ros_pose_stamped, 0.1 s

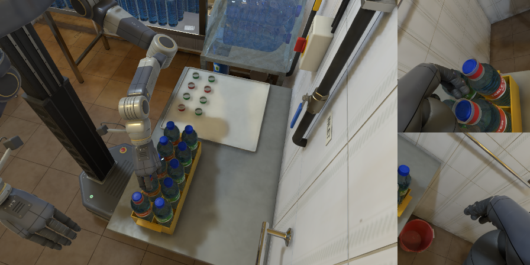R 400 -431 358, 0 0 -100, 100 0 0, 96, tips 15 -12 123, 21 106 124, 4 106 125, -13 107 122, -28 104 102. L 484 -195 210, 0 0 -100, -59 81 0, 49, tips 16 -15 124, 23 -79 125, 7 -79 125, -10 -41 63, -21 -39 58. Base. Camera 790 -457 995, -23 51 -83, 92 40 -1
right_pose: {position: {x: 0.3998, y: -0.4308, z: 0.3577}, orientation: {x: -0.707, y: -0.707, z: 0.000, w: 0.002}}
right_gripper: {position: 0.0960}
right_thumb: {thumb_x: 0.0149, thumb_y: -0.0120, thumb_z: 0.1231}
right_index: {index_x: 0.0211, index_y: 0.1056, index_z: 0.1242}
right_middle: {middle_x: 0.0039, middle_y: 0.1063, middle_z: 0.1253}
right_ring: {ring_x: -0.0125, ring_y: 0.1067, ring_z: 0.1216}
right_little: {little_x: -0.0281, little_y: 0.1044, little_z: 0.1022}
left_pose: {position: {x: 0.4841, y: -0.1953, z: 0.2096}, orientation: {x: -0.312, y: 0.950, z: 0.000, w: 0.001}}
left_gripper: {position: 0.0493}
left_thumb: {thumb_x: 0.0155, thumb_y: -0.0150, thumb_z: 0.1241}
left_index: {index_x: 0.0234, index_y: -0.0793, index_z: 0.1254}
left_middle: {middle_x: 0.0067, middle_y: -0.0793, middle_z: 0.1255}
left_ring: {ring_x: -0.0098, ring_y: -0.0408, ring_z: 0.0634}
left_little: {little_x: -0.0212, little_y: -0.0388, little_z: 0.0579}
base: {forward: 0.0000, left: 0.0000, turn_left: 0.000}

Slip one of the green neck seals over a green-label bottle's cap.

right_pose: {position: {x: 0.3999, y: -0.4307, z: 0.3577}, orientation: {x: -0.707, y: -0.707, z: 0.000, w: 0.001}}
left_pose: {position: {x: 0.4842, y: -0.1941, z: 0.2204}, orientation: {x: -0.312, y: 0.950, z: 0.000, w: 0.001}}
left_gripper: {position: 0.0497}
left_thumb: {thumb_x: 0.0157, thumb_y: -0.0140, thumb_z: 0.1241}
left_index: {index_x: 0.0237, index_y: -0.0791, index_z: 0.1254}
left_middle: {middle_x: 0.0067, middle_y: -0.0800, middle_z: 0.1254}
left_ring: {ring_x: -0.0098, ring_y: -0.0410, ring_z: 0.0647}
left_little: {little_x: -0.0211, little_y: -0.0389, little_z: 0.0587}
base: {forward: 0.0000, left: -0.0001, turn_left: 0.000}
